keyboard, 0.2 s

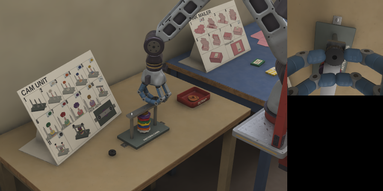R 43 838 1430, 0 100 0, 84 0 -55, 22, tips 18 -19 131, 18 19 131, -18 7 125, -18 -6 125. Base. Camera 1746, 0 49 87, 100 -1 0

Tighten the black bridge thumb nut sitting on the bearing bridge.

> a5 w7 e26 x15
